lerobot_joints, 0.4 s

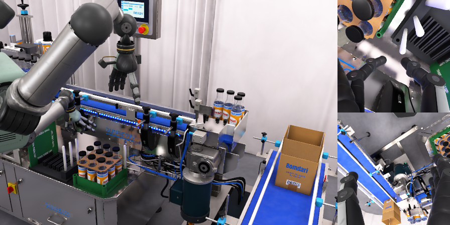R joints -30 146 61 110 -84 48 66, 445 -191 730, 0 1 -100, 0 100 1, 126, tips 0 -75 145, 23 74 147, 0 74 147, -23 74 147. L joints 12 3 34 94 13 -95 -79, 502 488 259, 21 2 -98, -83 53 -17, 25, tips 0 22 145, 23 -100 131, 0 -21 147, -23 -103 129. Torso joints 814. Base. Camera -91 -1161 1146, 55 73 -40, 81 -59 4
{"right_j1.pos": -29.6, "right_j2.pos": 146.4, "right_j3.pos": 61.3, "right_j4.pos": 109.5, "right_j5.pos": -83.6, "right_j6.pos": 48.0, "right_j7.pos": 65.9, "right_grip.pos": 100, "right_thumb_x.pos": 0.0, "right_thumb_y.pos": -75.3, "right_thumb_z.pos": 145.1, "right_index_x.pos": 23.0, "right_index_y.pos": 73.6, "right_index_z.pos": 146.7, "right_middle_x.pos": 0.0, "right_middle_y.pos": 73.6, "right_middle_z.pos": 146.7, "right_ring_x.pos": -23.0, "right_ring_y.pos": 73.6, "right_ring_z.pos": 146.7, "left_j1.pos": 12.4, "left_j2.pos": 2.7, "left_j3.pos": 33.9, "left_j4.pos": 94.1, "left_j5.pos": 12.6, "left_j6.pos": -95.2, "left_j7.pos": -78.7, "left_grip.pos": 20, "left_thumb_x.pos": 0.0, "left_thumb_y.pos": 22.0, "left_thumb_z.pos": 145.3, "left_index_x.pos": 23.0, "left_index_y.pos": -100.1, "left_index_z.pos": 131.4, "left_middle_x.pos": 0.0, "left_middle_y.pos": -20.5, "left_middle_z.pos": 146.9, "left_ring_x.pos": -23.0, "left_ring_y.pos": -102.6, "left_ring_z.pos": 129.0, "t1.pos": 814.0, "forward.pos": 0.0, "left.pos": 0.0, "turn_left.pos": 0.0}

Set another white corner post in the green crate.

{"right_j1.pos": -29.6, "right_j2.pos": 146.4, "right_j3.pos": 61.3, "right_j4.pos": 109.6, "right_j5.pos": -83.6, "right_j6.pos": 48.0, "right_j7.pos": 65.9, "right_grip.pos": 100, "right_thumb_x.pos": 0.0, "right_thumb_y.pos": -75.3, "right_thumb_z.pos": 145.1, "right_index_x.pos": 23.0, "right_index_y.pos": 73.6, "right_index_z.pos": 146.8, "right_middle_x.pos": 0.0, "right_middle_y.pos": 73.6, "right_middle_z.pos": 146.8, "right_ring_x.pos": -23.0, "right_ring_y.pos": 73.6, "right_ring_z.pos": 146.8, "left_j1.pos": 11.8, "left_j2.pos": 3.0, "left_j3.pos": 34.7, "left_j4.pos": 94.7, "left_j5.pos": 13.5, "left_j6.pos": -95.3, "left_j7.pos": -77.4, "left_grip.pos": 20, "left_thumb_x.pos": 0.0, "left_thumb_y.pos": 21.9, "left_thumb_z.pos": 145.4, "left_index_x.pos": 23.0, "left_index_y.pos": -103.3, "left_index_z.pos": 128.3, "left_middle_x.pos": 0.0, "left_middle_y.pos": -20.4, "left_middle_z.pos": 146.9, "left_ring_x.pos": -23.0, "left_ring_y.pos": -102.9, "left_ring_z.pos": 128.7, "t1.pos": 814.0, "forward.pos": -0.1, "left.pos": 0.1, "turn_left.pos": 0.0}
